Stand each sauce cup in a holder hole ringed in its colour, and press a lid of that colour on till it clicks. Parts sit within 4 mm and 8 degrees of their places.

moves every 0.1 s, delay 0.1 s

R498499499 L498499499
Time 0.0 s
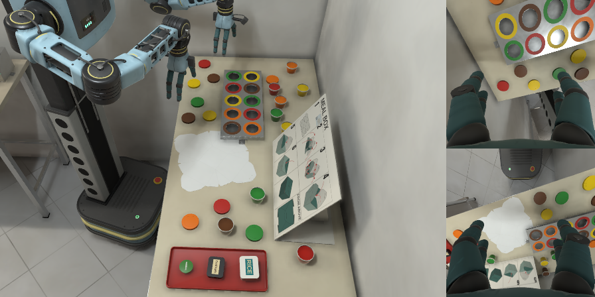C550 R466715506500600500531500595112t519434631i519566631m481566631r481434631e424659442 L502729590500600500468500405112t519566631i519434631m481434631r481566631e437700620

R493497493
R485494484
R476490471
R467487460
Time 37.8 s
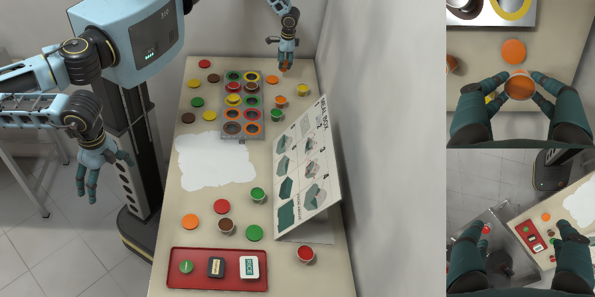C550 R432688388500600500554500584112t519434631i519566631m481566631r481434631e359643404 L565759595501600501502499600032t519524630i519475631m481474631r481525631e514649604

L459500454
L458500455
L458500455
L458500455
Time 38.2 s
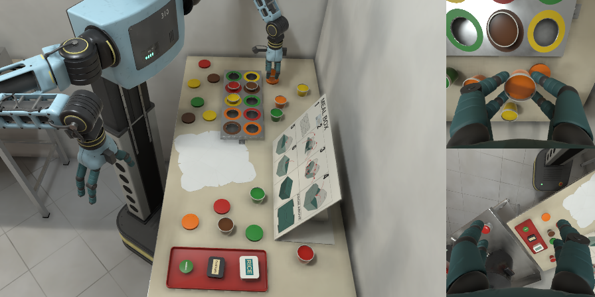C550 R432688388500600500554500584112t519434631i519566631m481566631r481434631e359643404 L551759578501600501502499600032t519524630i519475631m481474631r481525631e510646607

L458500455
L458500455
L459499456
L459499456
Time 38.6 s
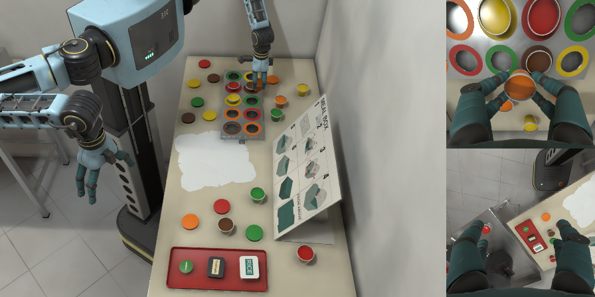C550 R432688388500600500554500584112t519434631i519566631m481566631r481434631e359643405 L536759562500600500502500600032t519524630i519475631m481474631r481525631e511647606

L459499456
L459500455
L459501456
L461504458
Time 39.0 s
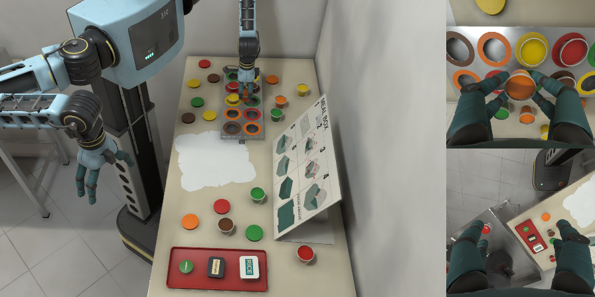C550 R432688388500600500554500584112t519434631i519566631m481566631r481434631e359643405 L521759545500600500502500600032t519524630i519475631m481474631r481525631e516653603

L469508466
L478512477e516522479
L488512488e510514486
L495509496
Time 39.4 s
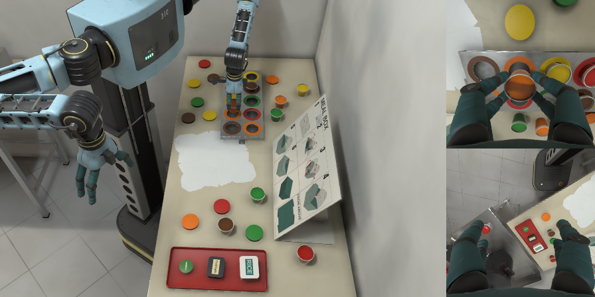C550 R432688388500600500554500584112t519434631i519566631m481566631r481434631e359643405 L511763533500600500502500600032t519524630i519475631m481474631r481525631e523663595

L498505500
hold
hold
hold
hold
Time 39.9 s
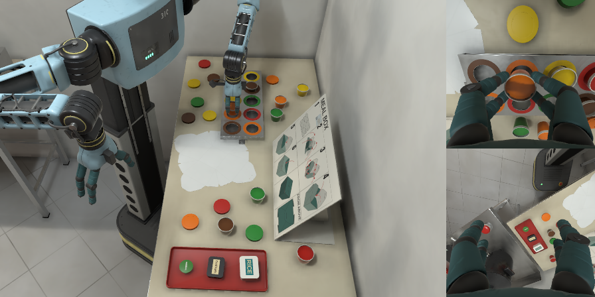C550 R432688388500600500554500584112t519434631i519566631m481566631r481434631e358643405 L511764533500600500502500600032t519524630i519475630m481474631r481525631e524665593

hold
L500500501
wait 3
L499509502
L499517503
L500519503
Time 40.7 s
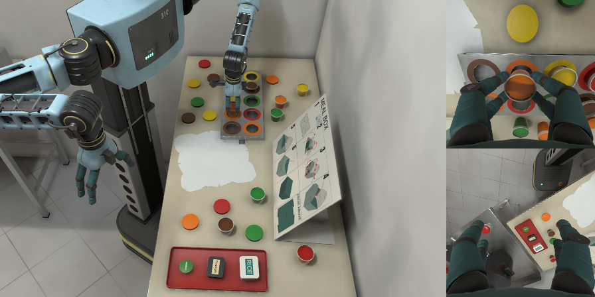C550 R432688388500600500554500584112t519434631i519566631m481566631r481434631e358643405 L511765533500600500502500600032t519524630i519475630m481474631r481525631e524665593

L500515502
L500509501
hold
hold
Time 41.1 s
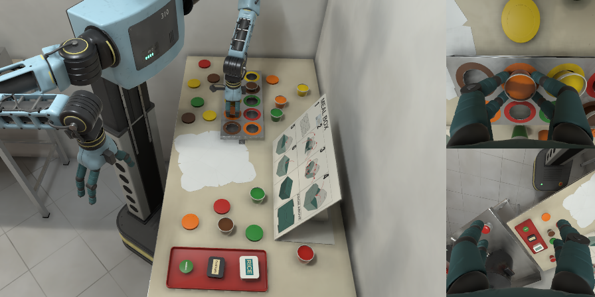C550 R432688388500600500554500584112t519434631i519566631m481566631r481434631e358643405 L511771534500600500502500600032t519524630i519475630m481474631r481525631e525668591

hold
L499500501t499497500i500505499m500506499r500495499
Lt500499500i500502500m500502500r500498500
Lt500501500i500499500m500499500r500501500
L499498500t500503500i500497500m500497500r500503500
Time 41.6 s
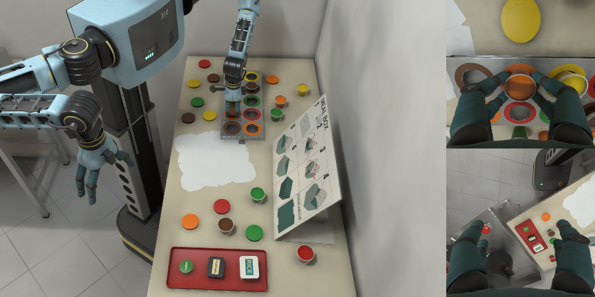C550 R432688388500600500554500584112t519434631i519566631m481566631r481434631e358643405 L511772534500600500502500600033t519524631i519474631m481473631r481525631e525668591

L500494500t500505500i500495500m500495500r500505500
L500490501t500514500i500487500m500487500r500513500
L502484502t500512500i500489500m500490500r500511500
L507480504t500508500i500492500m500493500r500508500
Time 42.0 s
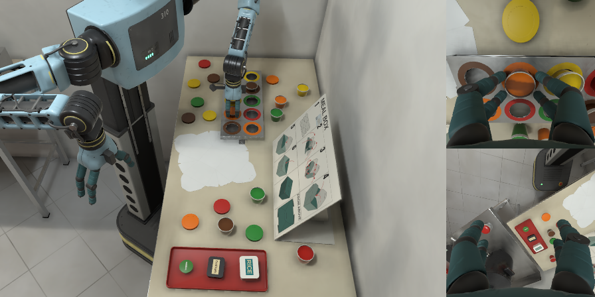C550 R432688388500600500554500584112t519434631i519566631m481566631r481434631e358643405 L511769534500600500502500600050t519533631i519467631m481466631r481533631e524667592

L523480512i500497500m500498500
L538485520
L550491525
L553496526
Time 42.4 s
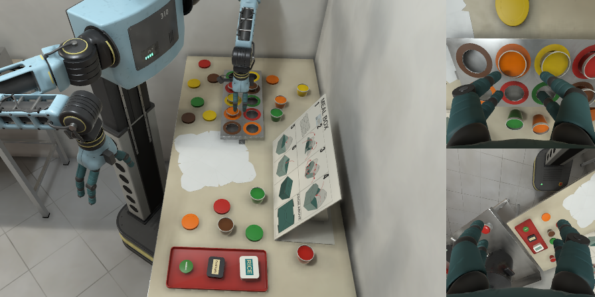C550 R432688388500600500554500584112t519434631i519566631m481566631r481434631e358643405 L520763538500600500502500600060t519538631i519462631m481462631r481538631e522660597

L555499526500500499500
L555500526
L555500527
L554500527
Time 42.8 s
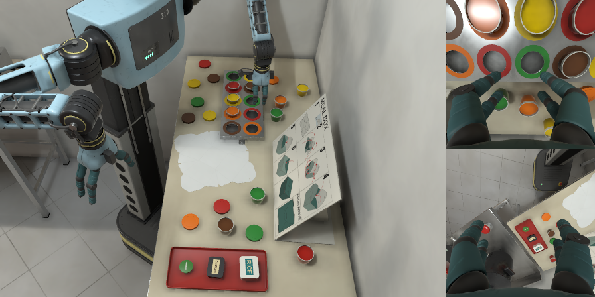C550 R432688388500600500554500584112t519434631i519566631m481566631r481434631e358643405 L540762548500600500502500600060t519538631i519462631m481462631r481538631e519655600

L554499527
L554499526
L554500526
L554500527
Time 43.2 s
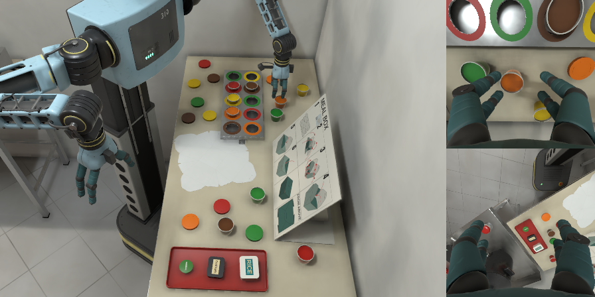C550 R432688388500600500554500584112t519434631i519566631m481566631r481434631e358643405 L560762558500600500502500600060t519538631i519462631m481462631r481538631e520655599

L554500527
L552500526e517511481
L543501521
L532502516
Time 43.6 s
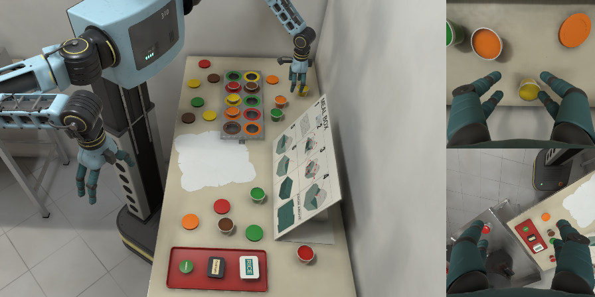C550 R432688388500600500554500584112t519434631i519566631m481566631r481434631e358643405 L579763568500600499502501600060t519538631i519462631m481462631r481538631e525659594

L519503510
L509504506
hold
hold
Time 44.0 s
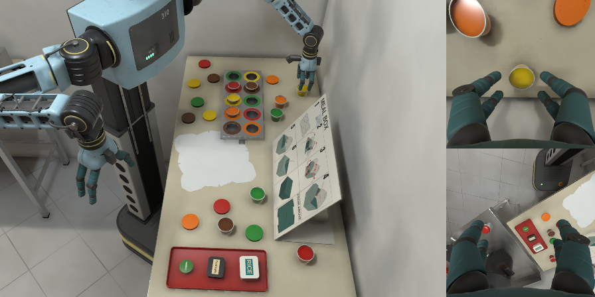C550 R432688388500600500554500584112t519434631i519566631m481566631r481434631e358644405 L587764571500600500502500600060t519538631i519462631m481462631r481538631e528662589

L499500500
hold
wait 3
L498499500
hold
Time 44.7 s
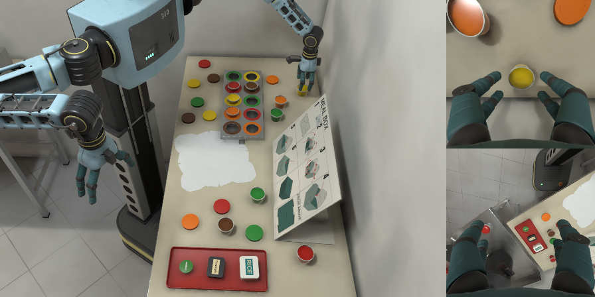C550 R432688388500600500554500584112t519434631i519566631m481566631r481434631e358644405 L587764571501600500502500600060t519538631i519462631m481462631r481538631e529662589

hold
hold
L499508500t500495500i500505500m500505500r500495500
L498517499
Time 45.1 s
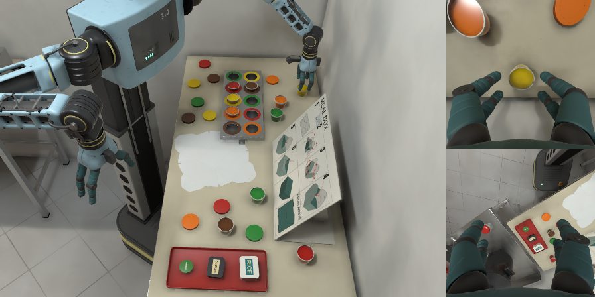C550 R432688388500600500554500584112t519434631i519566631m481566631r481434631e358644405 L587764571501600500502500600060t519538631i519462631m481462631r481538631e528662589

L498521499t500495500i500505500m500505500r500495500
L499519500t500495500i500505500m500505500r500495500
L499512500500500500500t500495500i500505500m500505500r500495500
Lt500495500i500505500m500505500r500495500
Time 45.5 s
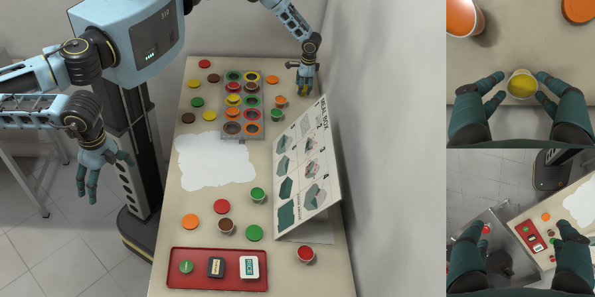C550 R432688388500600500554500584112t519434631i519566631m481566631r481434631e358644405 L586771571500600500502500600048t519532631i519468631m481468631r481532631e530666585

Lt500495500i500505500m500505500r500495500
Lt500495500i500505500m500505500r500495500
Lt500495500i500505500m500505500r500495500
Lt500495500i500505500m500502500r500498500
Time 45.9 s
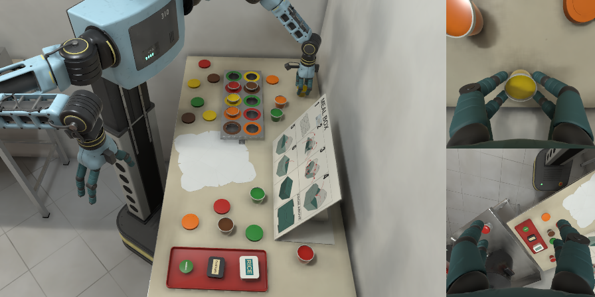C550 R432688388500600500554500584112t519434631i519566631m481566631r481434631e358644405 L586772571500600500502500600036t519526631i519473631m481472631r481528631e530667585

Lt499500500i500501500
Lt500497499i500505498m500507498r500494498
L499495501t500496499i500507498m500509498r500492498
L499489501t500496499i500505498m500507498r500493498
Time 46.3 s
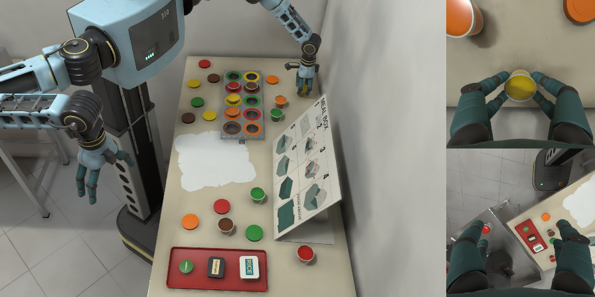C550 R432688388500600500554500584112t519434631i519566631m481566631r481434631e358644405 L586772571500600500502500600034t519524631i519475631m481473631r481526631e530667585

L498476501i500505499r500494499
L493467503
L478468509m500507499
L461477516t500496499i500506499m500508498r500492498
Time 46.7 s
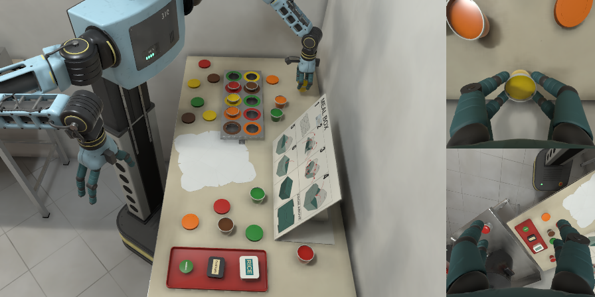C550 R433688388500600500554500584112t519434631i519566631m481566631r481434631e358644405 L585764571501600500502500600033t519524631i519475630m481474631r481526631e528663589

L450487521i500507499
L445494523
L443498523
L443500523
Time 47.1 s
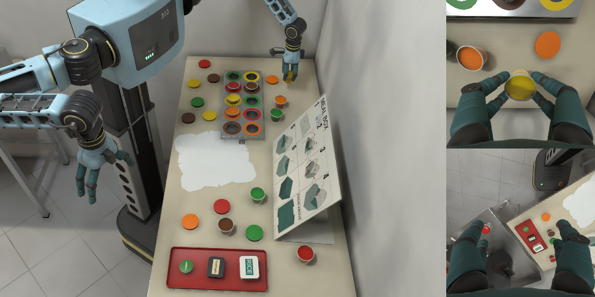C550 R432688388500600500554500584112t519434631i519566631m481566631r481434631e358644405 L568759578501600500502500600032t519524631i519475631m481474631r481526631e518653601

L443500523
L443500523e471478516
L442502524e471480514
L445504522
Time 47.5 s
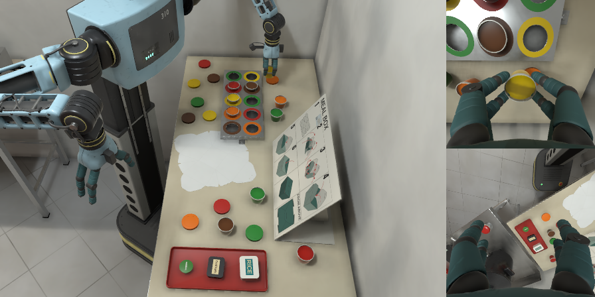C550 R432688388500600500554500584112t519434631i519566631m481566631r481434631e359644404 L547759586501600500502500600032t519524631i519476631m481474631r481526631e508644608

L456509518
L470512512
L484512506
L494509502
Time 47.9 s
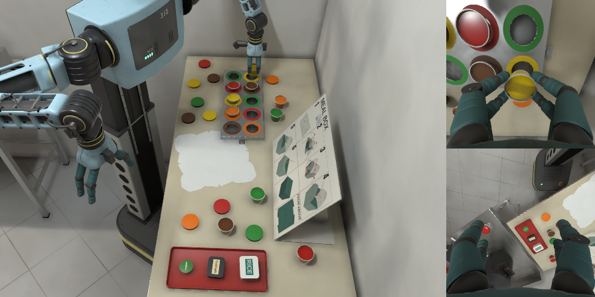C550 R432688388500600500554500584112t519434631i519566631m481566631r481434631e359643405 L533763592501600500502500600032t519524631i519476631m481474631r481526631e502640610

L498505501
L499502500
hold
hold
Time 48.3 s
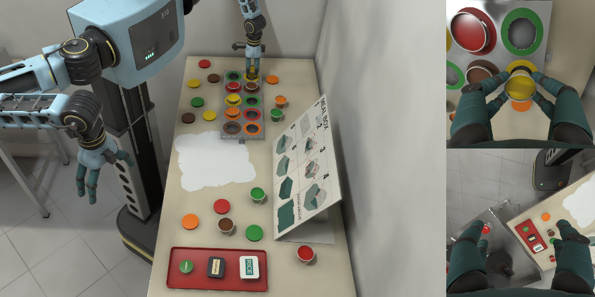C550 R432688388500600500554500584112t519434631i519566631m481566631r481434631e358643405 L532765593500600500502500600032t519524631i519475631m481474631r481526631e503641610

hold
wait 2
L501500500
hold
hold
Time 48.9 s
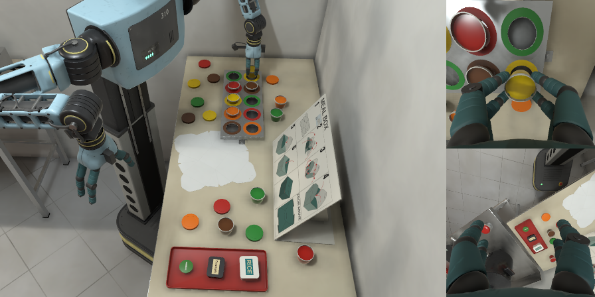C550 R432688388500600500554500584112t519434631i519566631m481566631r481434631e358643405 L532765593500600500502500600032t519524631i519475631m481474631r481526631e503641610

hold
L499508500
L499516501
L499519501
L499515501
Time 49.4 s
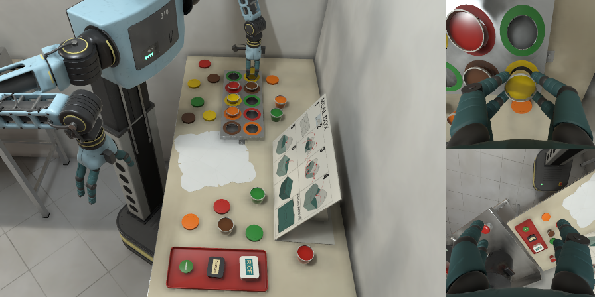C550 R432688388500600500554500584112t519434631i519566631m481566631r481434631e358643405 L532767593500600500502500600032t519524631i519475631m481474631r481526631e505643609

L499509500
hold
hold
hold
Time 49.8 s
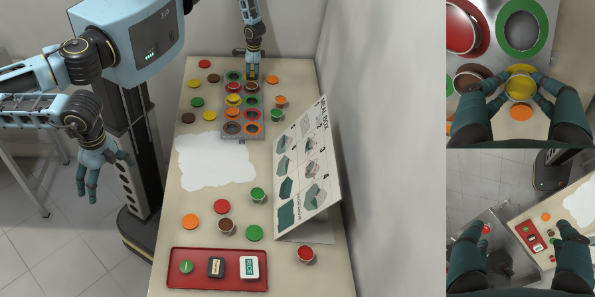C550 R432688388500600500554500584112t519434631i519566631m481566631r481434631e358643405 L532772593500600500502500600032t519524631i519476631m481474631r481526631e507646608

hold
Li500505499m500506499r500494499
L500501500t500499500i500502500m500502500r500498500
L500500500t500501500i500499500m500499500r500501500
L499498500t500504500i500497500m500497500r500503500
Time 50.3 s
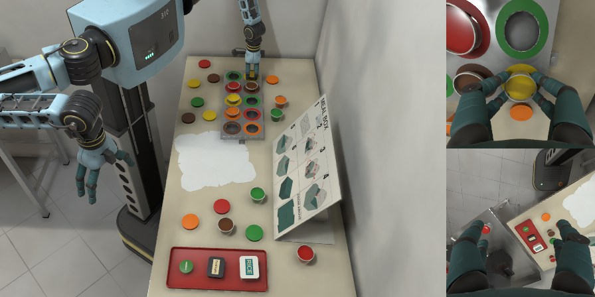C550 R432688388500600500554500584112t519434631i519566631m481566631r481434631e358643405 L532772593500600500502500600032t519524631i519475631m481474631r481526631e508646608

L499494501t500505500i500495500m500495500r500505500
L500490501t500516500i500484500m500485500r500515500
L502484500t500513500i500486500m500487500r500513500
L508479499i500490500m500491500r500509500
